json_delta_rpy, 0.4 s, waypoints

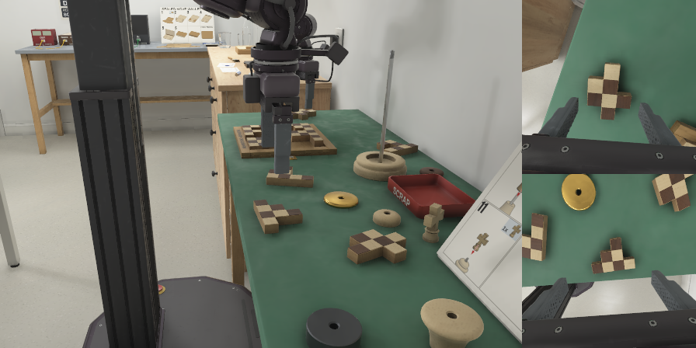R 184 -341 112, 0 0 -100, 0 -100 0, 110. L 370 282 48, 0 0 -100, 34 -94 0, 79. Base. Camera 73 -962 325, 13 92 -37, 99 -14 0

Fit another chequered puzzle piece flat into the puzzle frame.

{"right": {"position": {"x": 0.1, "y": -0.2, "z": -0.1}}, "left": {"position": {"x": 2.0, "y": -0.2, "z": -25.8}, "rotation": {"roll": 0.0, "pitch": 0.0, "yaw": -0.2}}, "base": {"forward": 0.0, "left": -0.1, "turn_left": 0.0}}
